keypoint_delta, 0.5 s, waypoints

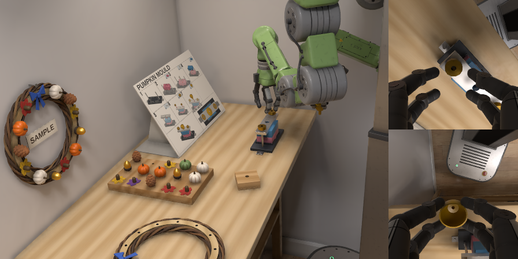R 388 693 1535, 0 100 0, -41 0 -91, 22, tips 18 -19 146, 18 19 146, -18 20 146, -18 -19 146. L 203 701 1567, 0 100 0, 35 0 -93, 40, tips 18 28 147, 18 -28 146, -18 -28 146, -18 28 146. Base. Camera 818, -4 44 90, 100 9 0

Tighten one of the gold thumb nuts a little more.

R500500500494500487506500514t500505499i501496498m501494498r501504499 L500521500496500509503500491t500494500i500504500m500504500r500496500
